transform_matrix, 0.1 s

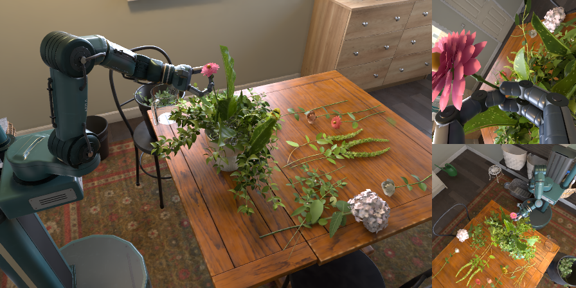R 599 2 358, 90 -33 -27, -42 -54 -73, 0, tips 0 -6 109, 10 3 110, -10 0 108. Camera 300 -785 858, 27 70 -66, 93 -36 0
matrix: -0.093 -0.417 0.904 0.599 -0.772 -0.543 -0.330 0.002 0.629 -0.729 -0.272 0.358; gripper: 0.000; thumb: 0.000 -0.006 0.109; index: 0.010 0.003 0.110; middle: -0.010 0.000 0.108

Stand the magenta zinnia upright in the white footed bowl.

matrix: -0.093 -0.417 0.904 0.601 -0.772 -0.543 -0.330 0.002 0.629 -0.729 -0.271 0.346; thumb: 0.000 -0.002 0.106; index: 0.010 -0.002 0.107; middle: -0.010 -0.002 0.107
